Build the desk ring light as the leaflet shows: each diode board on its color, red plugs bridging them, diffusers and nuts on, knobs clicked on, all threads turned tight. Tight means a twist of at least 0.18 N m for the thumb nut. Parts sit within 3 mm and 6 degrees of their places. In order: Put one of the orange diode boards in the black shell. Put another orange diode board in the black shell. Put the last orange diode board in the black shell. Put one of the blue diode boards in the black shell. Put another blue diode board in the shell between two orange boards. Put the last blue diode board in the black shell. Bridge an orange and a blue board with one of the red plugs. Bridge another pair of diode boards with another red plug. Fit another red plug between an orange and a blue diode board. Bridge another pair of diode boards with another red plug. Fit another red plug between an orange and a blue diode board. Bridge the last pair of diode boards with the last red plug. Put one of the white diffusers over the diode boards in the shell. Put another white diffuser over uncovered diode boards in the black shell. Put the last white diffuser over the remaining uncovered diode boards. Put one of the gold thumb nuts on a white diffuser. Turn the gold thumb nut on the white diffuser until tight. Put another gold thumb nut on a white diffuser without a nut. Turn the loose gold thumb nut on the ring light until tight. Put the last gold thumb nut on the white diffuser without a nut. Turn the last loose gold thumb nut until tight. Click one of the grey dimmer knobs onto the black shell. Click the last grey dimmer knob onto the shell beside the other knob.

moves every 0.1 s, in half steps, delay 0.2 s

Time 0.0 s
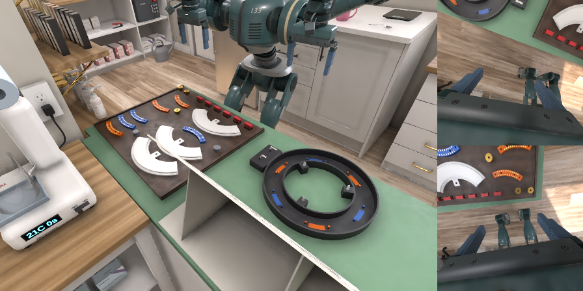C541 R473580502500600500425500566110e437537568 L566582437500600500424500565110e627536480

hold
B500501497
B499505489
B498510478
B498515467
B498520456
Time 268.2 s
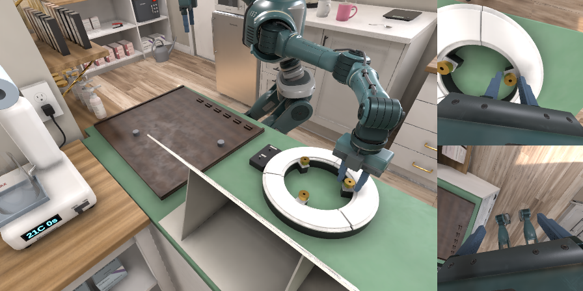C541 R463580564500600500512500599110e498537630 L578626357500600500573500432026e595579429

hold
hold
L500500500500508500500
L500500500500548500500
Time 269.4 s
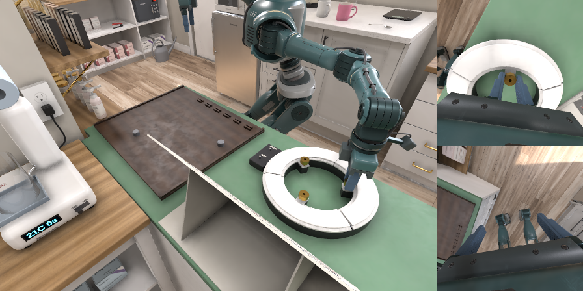C541 R463580564500600500512500599110e498537630 L578626357500600500445500416024e596578430

L500500500501620497500
L500500500501620497500
L500500500501620497500
L500500500501620497500
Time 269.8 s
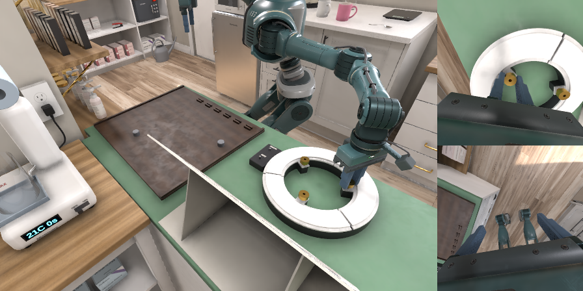C541 R463580564500600500512500599110e498537630 L578626357500600500401500489024e596577430

L500500500501622497500
L500500500501620497500
L500500500499620498500
L500500500499618498500
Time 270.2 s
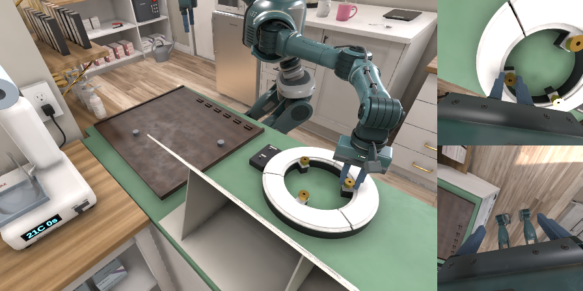C541 R463580564500600500512500599110e498537630 L578626357500600500436500576024e596576430

L498500501499618498500
L498500501499620498500
L498500501499622498500
L500500500499620498500
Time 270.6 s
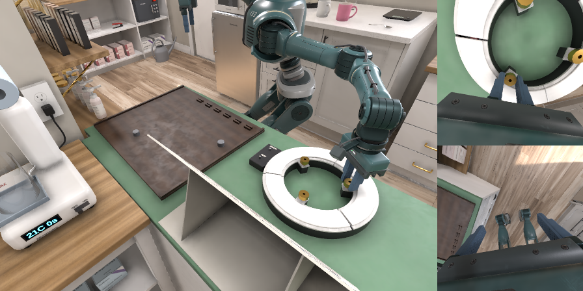C541 R463580564500600500512500599110e498537630 L578626357499600500506500600024e596576430

L500500500499618498500
L500500500499618498500
L498500501499612498500
L498500501499572498500
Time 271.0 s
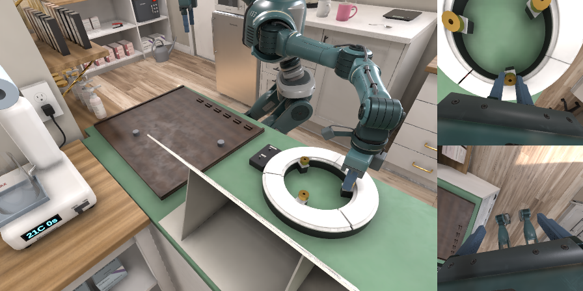C541 R463580564500600500512500599110e498537630 L578626357500600500586500551024e596576430

L500500500500528500500
hold
hold
L500500500500500500512
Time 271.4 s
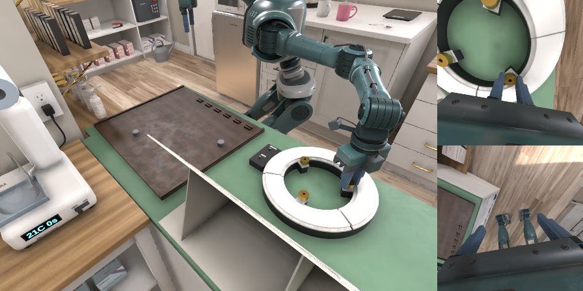C541 R463580564500600500512500599110e498537630 L578626357500600500595500531024e596575430

hold
hold
hold
L500500500500492500500
L500500500500452500500
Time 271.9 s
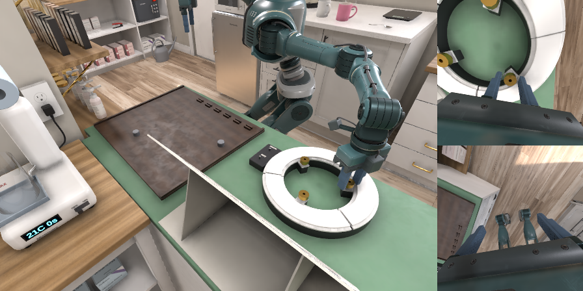C541 R463580564500600500512500599110e498537630 L578626357500600500595500531036e596575430

L500500500500408500500
L498500501501384502500
L498500501499382503500
L500500500498380501500e503496501
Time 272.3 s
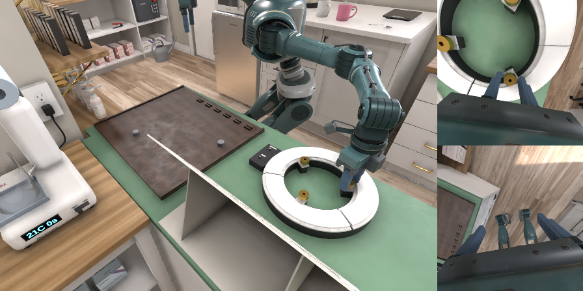C541 R463580564500600500512500599110e498537630 L578626357500600500572500569036e596576430

L502500499500380500500
L500500500501382502500
L500500500501380502500
L500500500500380500500
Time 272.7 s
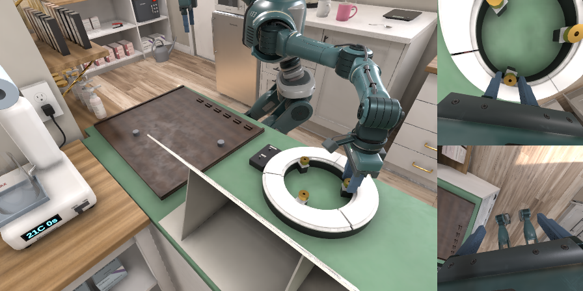C541 R463580564500600500512500599110e498537630 L578626357500600500493500600036e596576430

L500500500498380501500
L500500500498380501500
L500500500499380503500
L499500498501380502500
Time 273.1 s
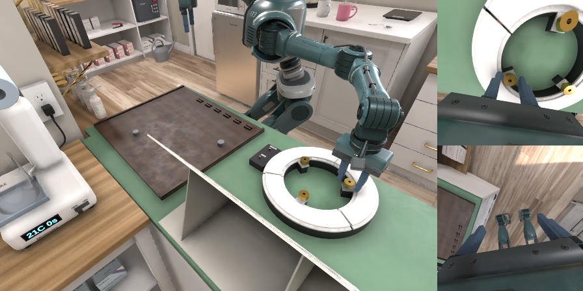C541 R463580564500600500512500599110e498537630 L578626357500600499413500550036e596576430

L500500500501382502500
L500500500500380500500
L501500502500382500500
L500500500498382501500
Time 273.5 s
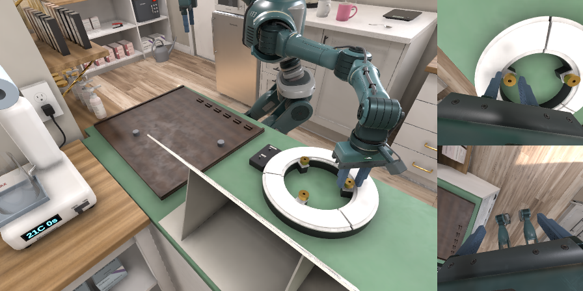C541 R463580564500600500512500599110e498537630 L578626357500600500403500476036e596577430

L500500500499380503500e501502502
L500500500499380503500
L500500500500380500500
L500500500500382500500
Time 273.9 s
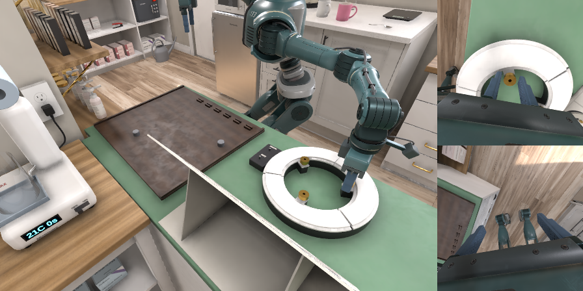C541 R463580564500600500512500599110e498537630 L578626357500600500456500410036e596578430

L500500500498382501500
L500500500499380503500
L500500500499388503464
L500500500500428500500
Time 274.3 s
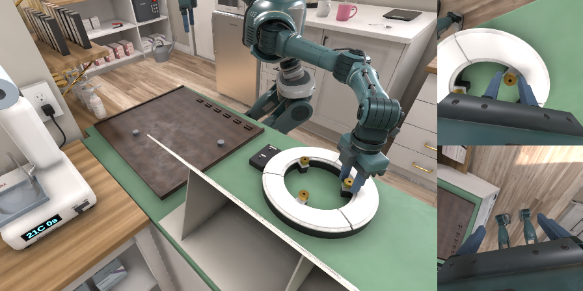C541 R463580564500600500512500599110e498537630 L578626357500600500540500408036e595580429

L500500500
L500500500500496500500
L500500500500508500500
L500500500500548500500
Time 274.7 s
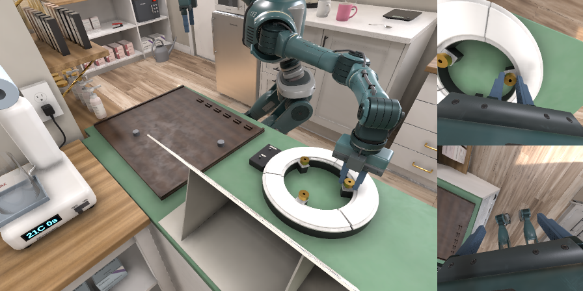C541 R463580564500600500512500599110e498537630 L578626357500600500575500433024e595580429

L500500500500592500500
L500500500499616498500
L500500500501620497500
L500500500501620497500
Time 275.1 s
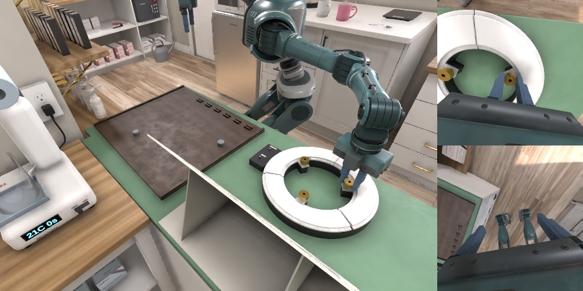C541 R463580564500600500512500599110e498537630 L578626357500600500539500408024e595579430

L500500500499618498500
L500500500500620500500
L500500500501618497500
L500502500499620498500
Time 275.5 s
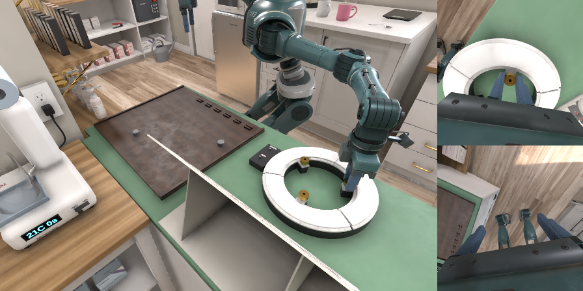C541 R463580564500600500512500599110e498537630 L578626357500600500455500411024e596578430

L500502500499620498500
L500502500502620499500
L500502500501620497500
L500502500501620497500
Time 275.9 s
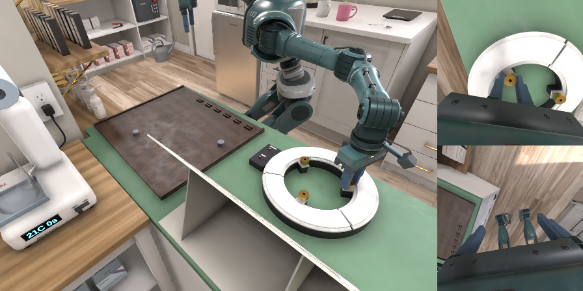C541 R463580564500600500512500599110e498537630 L578626357500600499402500478024e596578430

L500502500501620497500
L500502500501620497500
L500502500501620497500
L500502500499620498500
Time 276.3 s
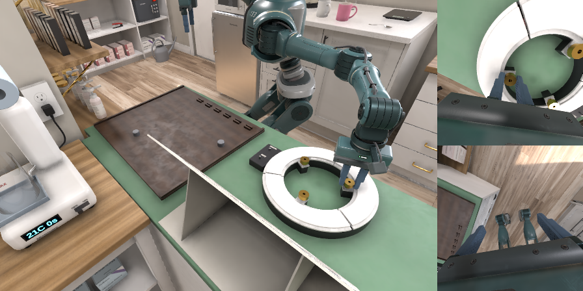C541 R463580564500600500512500599110e498537630 L578626357499600500427500568024e596577430

L500502500499618498500
L500502500499620498500
L500502500499620498500
L500502500499618498500
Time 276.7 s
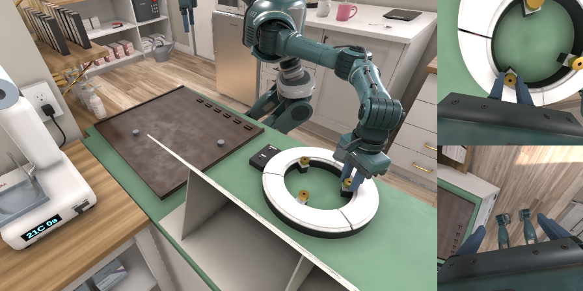C541 R463580564500600500512500599110e498537630 L578626357499600500495500600024e596576430

L500502500499618498500
L500502500499620498500
L500502500499612498500
L500502500499572498500
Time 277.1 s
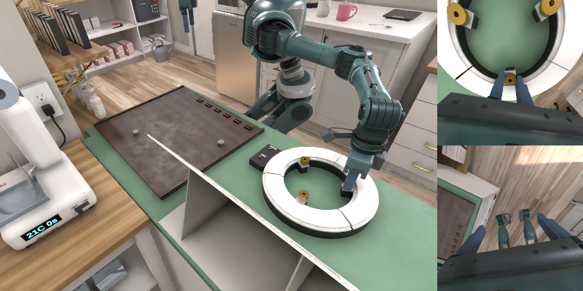C541 R463580564500600500512500599110e498537630 L578626357500600500580500560024e596576430

hold
L500502500500504500500
hold
hold
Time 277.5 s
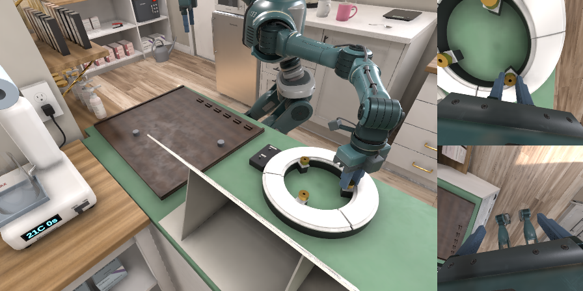C541 R463580564500600500512500599110e498537630 L578626357500600500595500531024e596576430

L500502500500500500512
hold
hold
hold
L500500500500490500500
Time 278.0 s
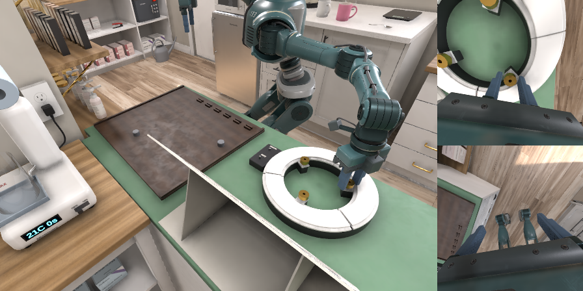C541 R463580564500600500512500599110e498537630 L578626357500600500595500531036e596576430

L500500500500450500500
L500500500500408500500e501494502
L500498500501386502500
L500498500501380502500
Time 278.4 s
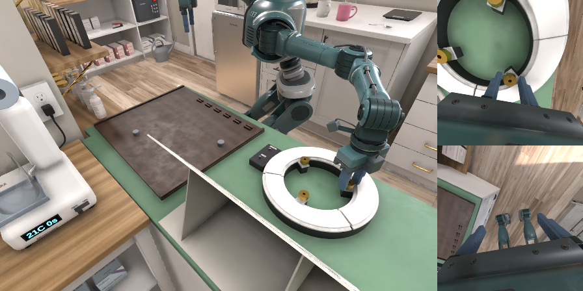C541 R463580564500600500512500599110e498537630 L578626357500600500585500553036e596576430

L499500498498380501500
L500502500500380500500
L500500500501380502500
L500500500499380503500
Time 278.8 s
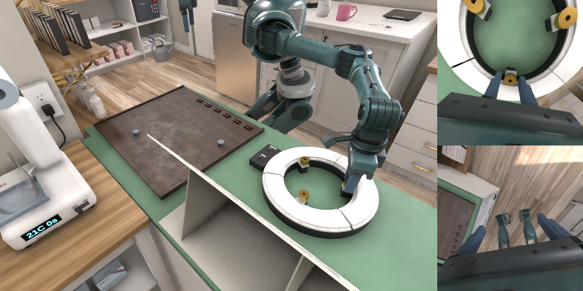C541 R463580564500600500512500599110e498537630 L578626357500600500515500599036e596576430

L500500500498380501500
L500500500500380500500
L500500500501380502500
L500500500501380502500
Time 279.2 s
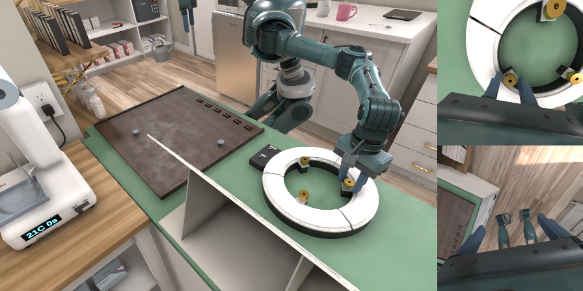C541 R463580564500600500512500599110e498537630 L578626357500600499434500575036e596577430

L500500500500380500500
L498500501498380501500
L500500500498380501500
L502500499499380503500e501496502
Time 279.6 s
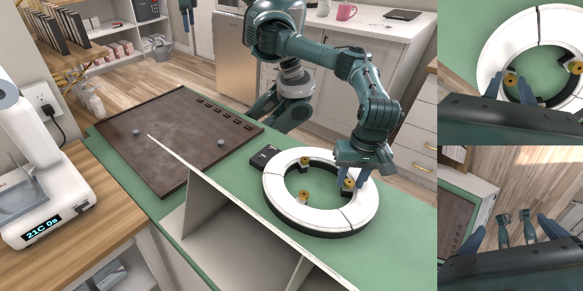C541 R463580564500600500512500599110e498537630 L578626357501600500400501498036e596577430

L500500500501380502500
L500500500501382502500
L500500500498382501500
L500500500498380501500
